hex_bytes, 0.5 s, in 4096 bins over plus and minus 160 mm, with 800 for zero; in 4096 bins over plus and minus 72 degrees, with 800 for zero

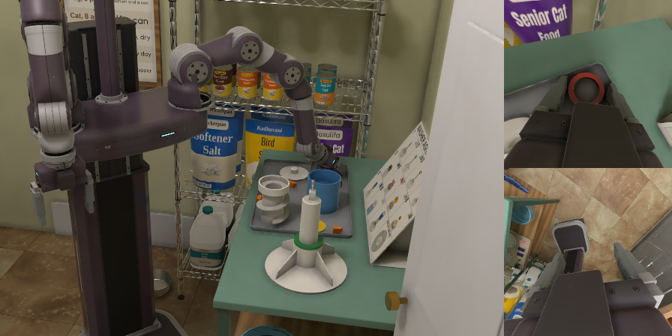R -386 695 1121, 0 100 0, -84 0 -55, 94. L 311 945 1868, 48 65 59, 78 0 -62, 76. Base. Camera 968, 1 46 89, 100 -3 0

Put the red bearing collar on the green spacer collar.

8008008008008008000007F67FA80B7FD8077FC657800800800
